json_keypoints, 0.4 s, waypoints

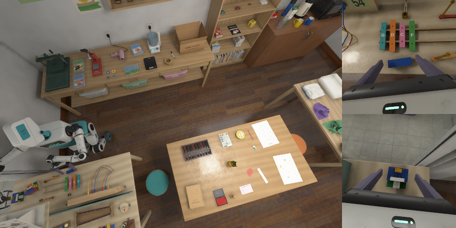R 519 -556 100, -4 -50 -86, -100 9 0, 118. L 418 7 57, 48 5 -87, 9 -100 0, 118. Base. Camera 715 1126 1698, -35 8 -93, 29 96 -2
{"right": {"points": [524.7, -495.8, 204.1, 588.1, -562.4, 100.7, 450.8, -549.8, 100.3]}, "left": {"points": [359.6, 1.5, 162.1, 423.9, -61.7, 57.1, 411.5, 75.7, 57.4]}, "base": [0.0, 0.0, 0.000]}

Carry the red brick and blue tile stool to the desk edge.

{"right": {"points": [525.0, -495.6, 205.2, 588.4, -562.1, 101.7, 451.2, -549.6, 101.4]}, "left": {"points": [359.2, 1.7, 125.3, 423.6, -61.9, 20.7, 411.4, 75.5, 20.5]}}
